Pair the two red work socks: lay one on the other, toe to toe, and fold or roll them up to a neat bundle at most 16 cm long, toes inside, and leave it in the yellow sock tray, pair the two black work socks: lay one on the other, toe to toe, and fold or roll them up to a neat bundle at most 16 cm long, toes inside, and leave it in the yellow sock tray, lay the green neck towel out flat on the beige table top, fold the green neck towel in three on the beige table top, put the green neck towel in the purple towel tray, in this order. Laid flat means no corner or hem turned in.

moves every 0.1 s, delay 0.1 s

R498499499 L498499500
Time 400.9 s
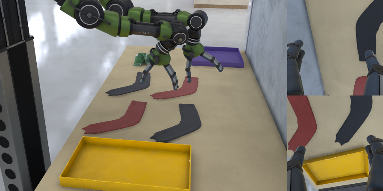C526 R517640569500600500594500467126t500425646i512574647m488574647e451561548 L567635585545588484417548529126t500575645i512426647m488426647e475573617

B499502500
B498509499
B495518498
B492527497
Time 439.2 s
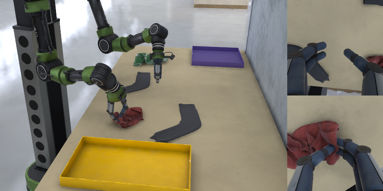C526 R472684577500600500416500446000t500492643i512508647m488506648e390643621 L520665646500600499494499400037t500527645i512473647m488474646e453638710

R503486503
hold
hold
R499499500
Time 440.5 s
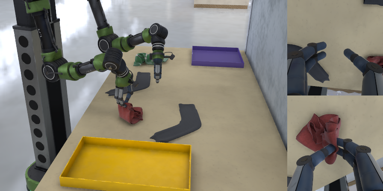C526 R481672589497600493441493420000t500492643i512508647m488506648e398642618 L520665646500600499494499400037t500527645i512473647m488474646e453638710

R525510538485470507500t500519490
R519520531486476506500
R514524523489483505500
R508523514493489503500
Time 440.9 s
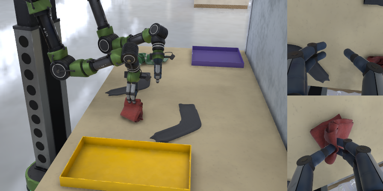C526 R489675601494597475472474408000t500492643i512508647m488506648e407640619 L520665646500600499494499400037t500527645i512473647m488474646e453638710

R504519507496494501500
R501512503t500509495i500491494m500490493
Rt500491501i500508499m500509498
Rt500478502i500518499m500516498
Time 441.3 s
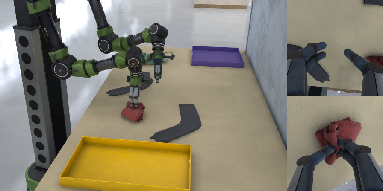C526 R491681603493595470479469407000t500492643i512508647m488507647e408640621 L520665646500600499494499400037t500527645i512473647m488474646e453638710

Rt500476503i500521500m500524500
Rt500481502i500518501
Rt500493500i500509500m500512500
Rm500504500
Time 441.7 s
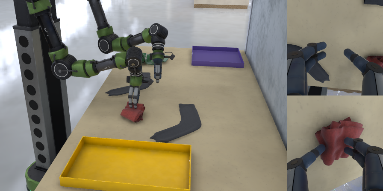C526 R491682603494595470479469407043t500469646i512528647m488528647e408640621 L520665646500600499494499400037t500527645i512473647m488474646e453638710

R500499501t500497500i500504500m500504500
R500496504t500492500i500509500m500509500
R501493508502502500500
R501484510505507498500t500494500
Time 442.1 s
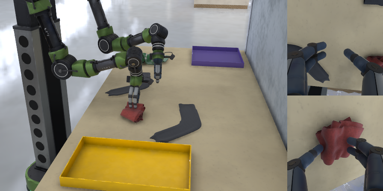C526 R491681604494595470479469407054t500464645i512535647m488535647e408640621 L520665646500600499494499400037t500527645i512473647m488474646e453638710

R501477510509513497500
R500473507511516496500
R500475504511515497500
R499483502508510498500
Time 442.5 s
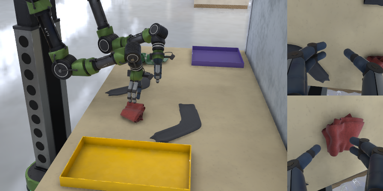C526 R492674607494598480465479409062t500460645i512538646m488539646e408640621 L520665646500600499494499400037t500527645i512473647m488474646e453638710

hold
hold
hold
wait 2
R499500500
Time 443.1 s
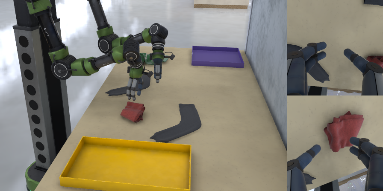C526 R492671607494599486459485410062t500460645i512538646m488539646e408640620 L520665646500600499494499400037t500527645i512473647m488474646e453638710

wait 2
R499508500t500498500i500503500m500502500
R499518500
R498530499499501500500i500502500
R498537499
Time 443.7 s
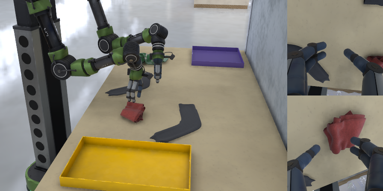C526 R492675607494599486459484410065t500458645i512540646m488540646e408640620 L520665646500600499494499400037t500527645i512473647m488474646e453638710

R498537500499500500500
R498532500
R498522500499500500500
R498513499t500504500i500496500m500496500
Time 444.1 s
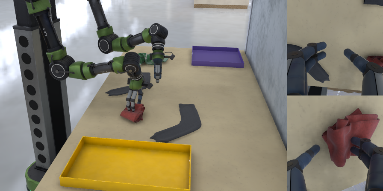C526 R491687607493599485459483410066t500458645i512541646m488540646e405641621 L520665646500600499494499400037t500527645i512473647m488474646e453638710

R498506498498500500500t500505500i500495500m500495500
R498503497498500501500t500505500
R498502497498500501500t500505500i500495500m500495500
R498502497498500501500t500505500i500495500m500495500
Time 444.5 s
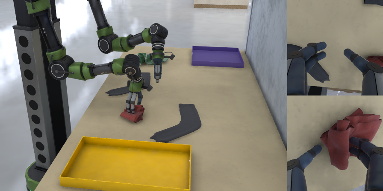C526 R491689606492598482459481411058t500463645i512538646m488537646e404641621 L520665646500600499494499400037t500527645i512473647m488474646e453638710

R497502497498500501500t500505500
R497502496498500501500t500505500i500495500m500495500
R497502496497500501500t500505500i500496501
R497502496497500502500t500505500i500496501m500496501
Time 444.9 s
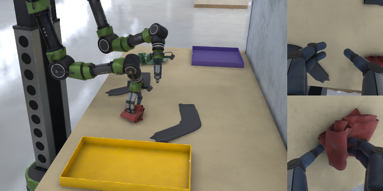C526 R490689605491598480459478411048t500468645i512533646m488533646e405641621 L520665646500600499494499400037t500527645i512473647m488474646e453638710

R497502496496500502500t500505500i500496501m500496501
R497502496496500502500t500505500i500496500m500496500
R497502496495500502500t500504500i500496500m500495500
R497501496494500503500t500504500i500496500m500495500
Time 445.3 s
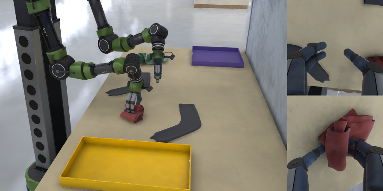C526 R490689604489596475460473413038t500474645i512529646m488528646e405641621 L520665646500600499494499400037t500527645i512473647m488474646e453638710

R497501496493500503500t500504500i500496500
R497502496493500503500t500504500i500496500m500496500
R497502496494500503500t500504500m500496500
R497502497494500503500t500504501i500496501m500496501
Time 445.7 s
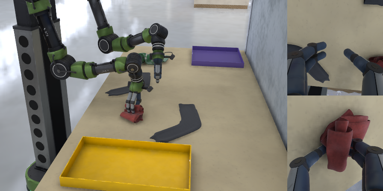C526 R489689602486594468461465415029t500479645i512525646m488524646e406641622 L520665646500600499494499400037t500527645i512473647m488474646e453638710

R497502497495500502500t500504501m500496501
R497503496t500504500i500496500m500495500
R497503496498500501500t500505500i500495500m500494500
Rt500505500i500495500m500494500
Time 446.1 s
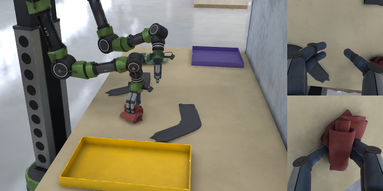C526 R489689601484591463462459417022t500483645i512522647m488520647e407640622 L520665646500600499494499400037t500527645i512473647m488474646e453638710

R497503498499500501500t500505500i500495500m500494500
Rt500501500i500494500m500493499
Rm500497499
Rt500502499i500498499m500497499
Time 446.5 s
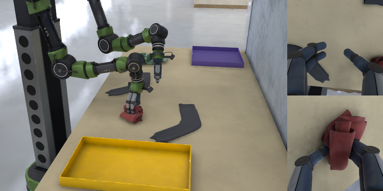C526 R489689601483591461462458418018t500485646i512520647m488518648e407640622 L520665647500600499494499400037t500527645i512473647m488474646e453638710

R498503499t500511496i500492497m500490497
Rt500519491i500486494m500484494
Rt500524488i500481493m500479492
R498501499
R498495500m500480492
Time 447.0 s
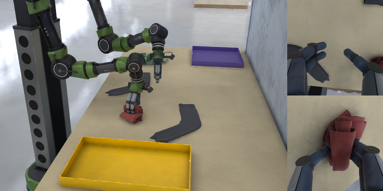C526 R489689601483591461462458418011t500490644i512519646m488517647e407640622 L520665646500600499494499400037t500527645i512473647m488474646e453638710

R498486500
R498473500502501499500
R499462500505501497500
R498452499510501493500
